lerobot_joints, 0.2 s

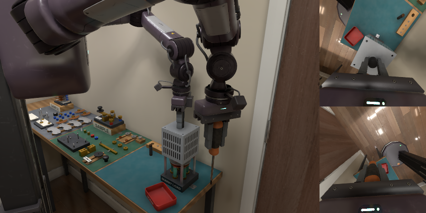R joints 115 53 -127 115 -69 7 -122, 431 -250 334, 0 0 -100, -100 -1 0, 29. L joints 96 13 -116 93 -65 5 133, 455 26 264, 0 0 -100, 60 80 0, 25. Torso joints 945. Base. Camera 116 -721 647, 30 88 -36, 94 -33 -1
{"right_j1.pos": 115.4, "right_j2.pos": 52.9, "right_j3.pos": -127.0, "right_j4.pos": 114.8, "right_j5.pos": -68.8, "right_j6.pos": 6.9, "right_j7.pos": -122.4, "right_grip.pos": 26, "left_j1.pos": 96.2, "left_j2.pos": 12.9, "left_j3.pos": -116.4, "left_j4.pos": 92.6, "left_j5.pos": -64.7, "left_j6.pos": 4.8, "left_j7.pos": 132.8, "left_grip.pos": 23, "t1.pos": 944.9, "forward.pos": 0.0, "left.pos": 0.0, "turn_left.pos": 0.0}

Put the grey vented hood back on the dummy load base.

{"right_j1.pos": 115.5, "right_j2.pos": 52.9, "right_j3.pos": -127.0, "right_j4.pos": 114.8, "right_j5.pos": -68.8, "right_j6.pos": 6.9, "right_j7.pos": -122.5, "right_grip.pos": 0, "left_j1.pos": 92.8, "left_j2.pos": 11.9, "left_j3.pos": -117.9, "left_j4.pos": 89.9, "left_j5.pos": -62.5, "left_j6.pos": 2.5, "left_j7.pos": 131.5, "left_grip.pos": 0, "t1.pos": 945.0, "forward.pos": 0.0, "left.pos": 0.0, "turn_left.pos": 0.0}
